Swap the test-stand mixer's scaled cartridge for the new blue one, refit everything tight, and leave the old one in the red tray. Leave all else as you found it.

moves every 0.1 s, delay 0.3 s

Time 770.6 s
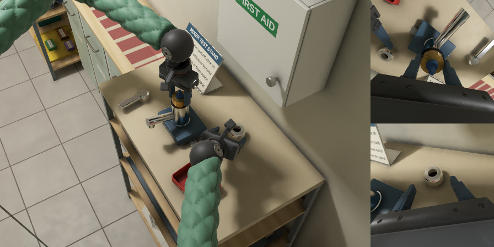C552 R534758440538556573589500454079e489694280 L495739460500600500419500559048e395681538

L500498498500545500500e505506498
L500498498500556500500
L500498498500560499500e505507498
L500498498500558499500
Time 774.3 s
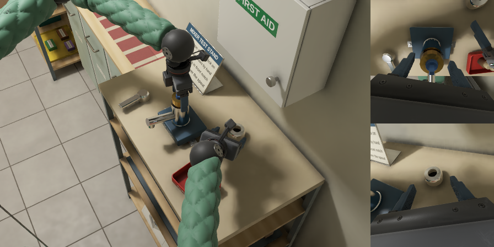C552 R534758440538556573589500454079e489694280 L495739459500600499541499409076e395687538

L499498499500443500500
L499498499500441500500e506498496
L499499499500442501500
L499498498500442500500e506498496
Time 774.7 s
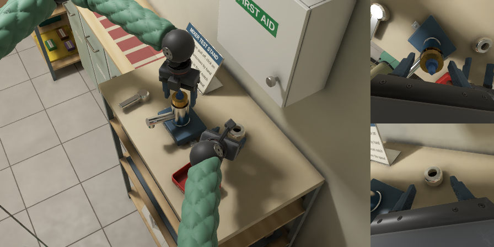C552 R534758440538556573589500454079e489694280 L495739459500600499595500468076e395686538

L499498498500442500500
L499498499500442500500e506498496
L499498499500442500500
L499498499500443500500e505499497
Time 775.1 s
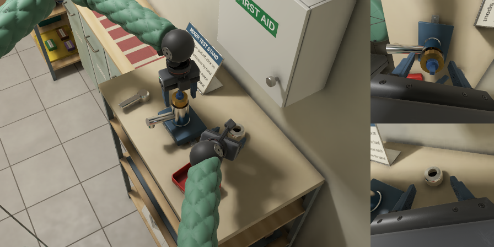C552 R534758440538556573589500454079e489694280 L495739459500600499587500550076e395685538

L499498499500441500500
L499498499499441500500e506498496
L499498499499441500500
L499498499500441500500e506498496
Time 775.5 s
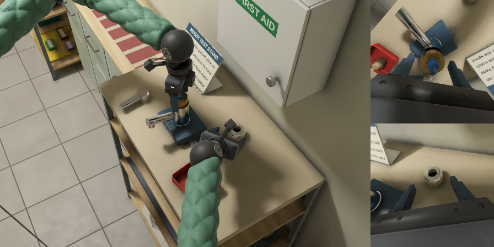C552 R534758440538556573589500454079e489694280 L495739459501600500522500598076e395683538

L499499499500446500500
L499498498500466500500
L499498499500487500500
hold
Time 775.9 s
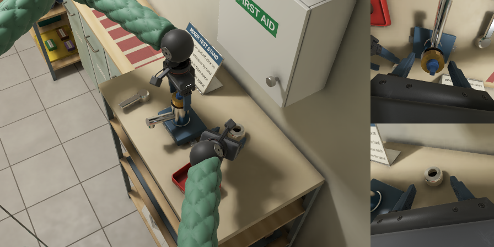C552 R534758440538556573589500454079e489694280 L495739460501600500441501581076e395682538

L499499499500500500460
L499499498500500500460
L499498498500500500460
L499498499500500500460
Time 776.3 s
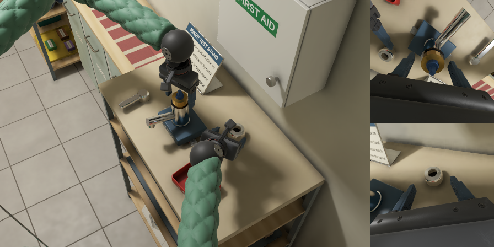C552 R534758440538556573589500454079e489694280 L495739460501600500419501559076e395681538

L500498498500500500460
L500498498500500500490
L500498498500504500490
L500498498500524500490e506503497
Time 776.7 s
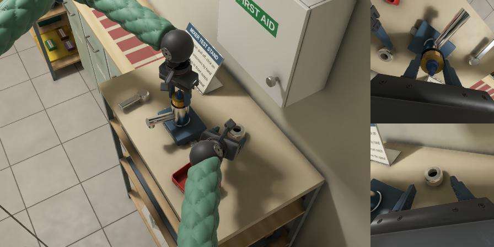C552 R534758440538556573589500454079e489694280 L495739460500600500419500559048e395682538

L500498498500545500500
L500498498500555499500e506506497
L500498498500559499500
L500498498500559499500e506505497
L500498498500560499500
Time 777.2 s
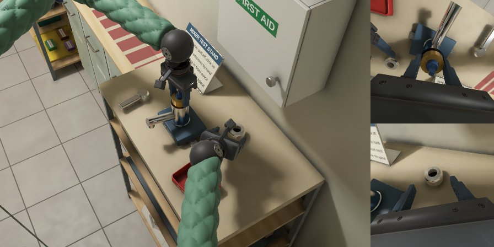C552 R534758440538556573589500454079e489694280 L495739460500600500442500581048e395682538

L500498498500560499500e506505497
L500498497500559499500
L500498497500559499500
L500498497500559499500e506506497
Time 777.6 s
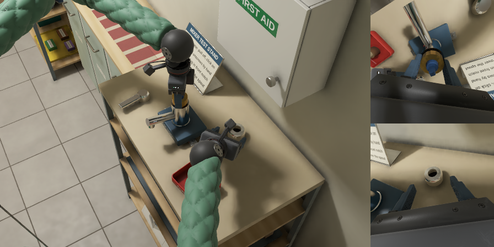C552 R534758440538556573589500454079e489694280 L495739460500600500521500598048e395683538

L500498497500560499500
L500498497500560499500e506505497
L500498497500560499500
L500498497500560499500e506505497
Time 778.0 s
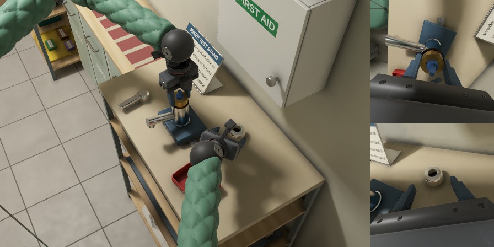C552 R534758440538556573589500454079e489694280 L495739460500600500586500551048e395685538

L499498497500560499500
L499498497500559499500e506507497
L499498497499560499500
L499498497499558499500e504505498
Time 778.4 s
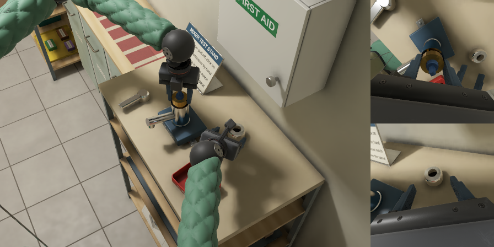C552 R534758440538556573589500454079e489694279 L495739460499600500595500469048e396686538

L499498497499559500500
L499498497499560500500e504505498
L499498497499560500500
L499498498499554500528
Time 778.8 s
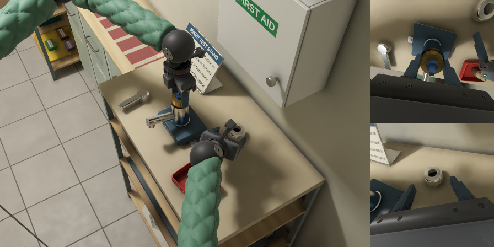C552 R534758440538556573589500454079e489694279 L495739460500600500542500409048e396688538

L499498498499535500500e504503498
L499498498499515500500
hold
L499499499500500500500
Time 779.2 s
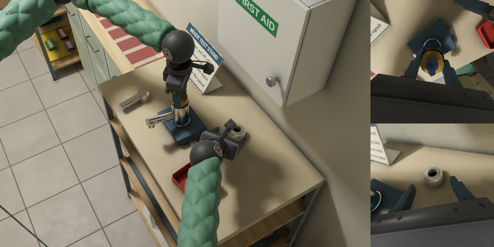C552 R534758440538556573589500454079e489694280 L495739460500600501462500407048e396689538

hold
hold
hold
L499498498500478500500
L499498498500455500500
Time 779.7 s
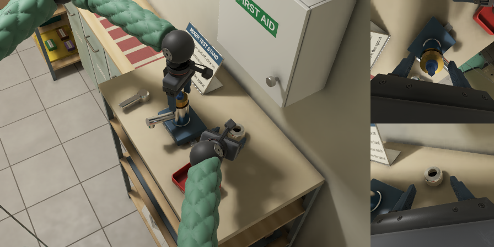C552 R534758440538556573589500454079e489694280 L495739460500600500450500413076e396688538

L499498499500444500500e504501498
L499498499500443500500
L499497499500443500500e505498497
L499499498500444500500
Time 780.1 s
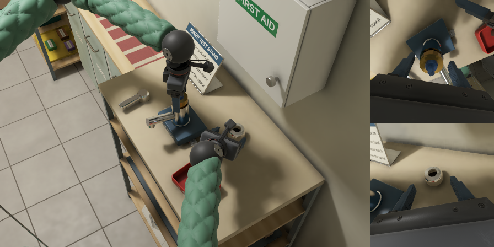C552 R534758440538556573589500454079e489694280 L495739459500600500489500401076e396689538

L499498499500443500500e505500497
L499499499500443500500
L499498499500443500500e506498496
L499498498500443500500
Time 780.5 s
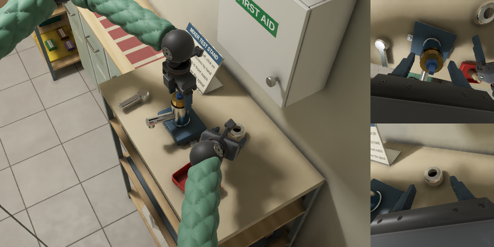C552 R534758440538556573589500454079e489694280 L495739459500600500565500424076e396687538

L499498499500443500500e506498496
L499498499500442500500
L499498499500444500500e505500497
L499498499499443500500
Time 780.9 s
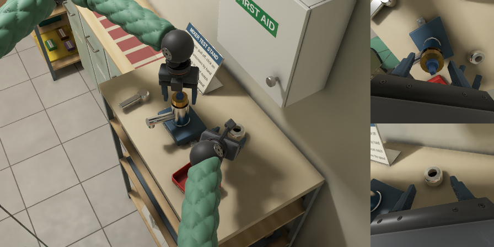C552 R534758440538556573589500454079e489694280 L495739459500600500600500496076e395686538

L499498499499443500500e504497497
L499498498500444500500
L500498498500444501500
L500498499500443501500e507500496
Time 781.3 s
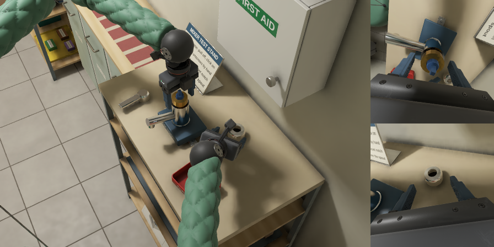C552 R534758440538556573589500454079e489694280 L495739460501600499571500570076e395685538

L499499499500444500500
L499498499500444500500e505498497
L499498499500443500500
L499497499500442500500e506497496
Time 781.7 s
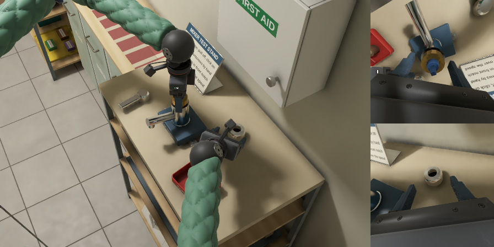C552 R534758440538556573589500454079e489694280 L495739460500600500498500600076e395683538

L499499498500443500500
L499499499500446500500
L499499499500466500500e505500497
hold
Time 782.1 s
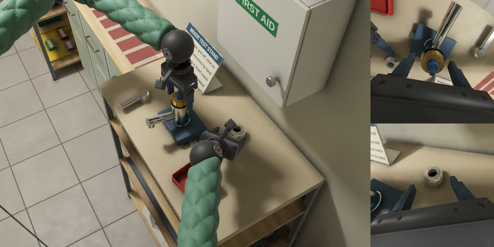C552 R534758440538556573589500454079e489694280 L495739460500600500426500567076e395682538

hold
L499498498500500500460
L499498498500500500460
L499498499500500500460
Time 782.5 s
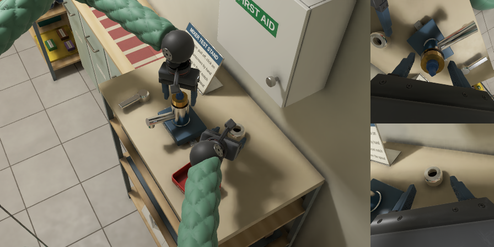C552 R534758440538556573589500454079e489694280 L495739460500600500405500532076e395680537

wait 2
L499498498500500500460
L500498498500500499490
L500498498500500499490
L500498498500504499490
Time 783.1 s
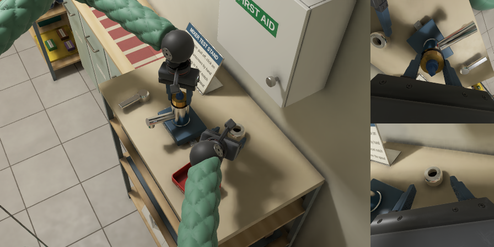C552 R534758440538556573589500454079e489694280 L495739460500600500405500532048e395680537

L500498498500523499500
L500498498500543499500e505506498
L500498498500554499500
L500498498500558499500e505507498
L500498498500557499500
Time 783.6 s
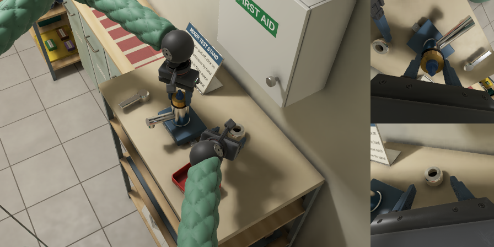C552 R534758440538556573589500454079e489694280 L495739460500600500414500551048e395681537

L500498498500558499500e506506497
L500498498500558499500
L500498498500557499500e506506497
L500498498500558499500
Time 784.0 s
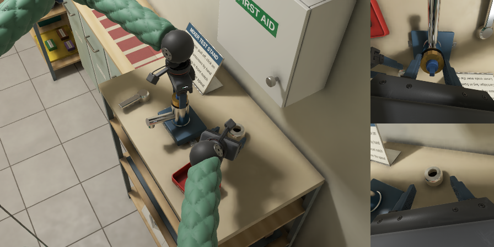C552 R534758440538556573589500454079e489694280 L495739460500600500477500597048e395683538

L500498497500557499500e506506497
L500498497500556500500
L500498497500556500500e506504497
L500498497500557499500
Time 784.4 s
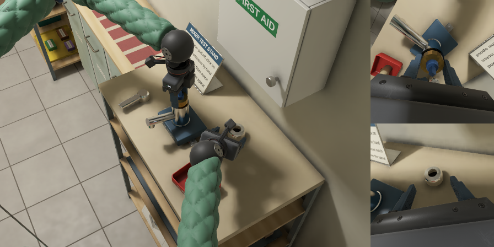C552 R534758440538556573589500454079e489694280 L495739460500600500556500583048e395684538

L500498497500559500500
L500498497500557500500e505506498
L500498497500558500500
L499498497500558500500e506506497
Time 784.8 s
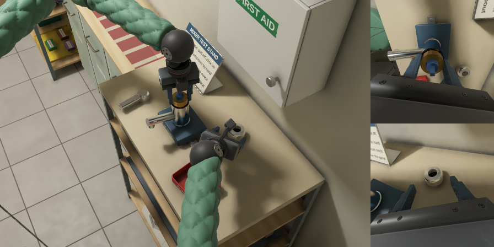C552 R534758440538556573589500454079e489694280 L495739460500600500599500517048e395685538

L499498497500558500500
L499498497500556500500e506506497
L499498497500558500500
L499498497500558500500e506505497
